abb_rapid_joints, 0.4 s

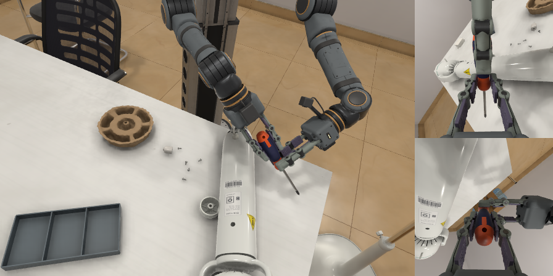R joints 5 -4 94 29 -67 -7, 565 -82 175, 51 50 -70, -18 86 48, 30. L joints 30 -8 45 58 -68 47, 588 -54 146, 17 -86 -48, -84 12 -53, 27. Torso joints 847. Camera 916 -405 683, -61 27 -74, 32 95 9
T_ROB_R: MoveAbsJ [4.5,-4.1,94.4,28.7,-67.0,-6.6], vmax, fine, tool0;
T_ROB_R: g_MoveTo 29.9;
T_ROB_L: MoveAbsJ [29.9,-7.9,44.7,57.7,-67.8,47.4], vmax, fine, tool0;
T_ROB_L: g_MoveTo 26.6;
Set_torso [847.5];

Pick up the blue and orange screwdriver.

T_ROB_R: MoveAbsJ [4.5,-4.1,94.4,28.7,-66.9,-6.7], vmax, fine, tool0;
T_ROB_R: g_MoveTo 1.3;
T_ROB_L: MoveAbsJ [29.8,-7.9,44.9,57.7,-68.0,47.6], vmax, fine, tool0;
T_ROB_L: g_MoveTo 49.8;
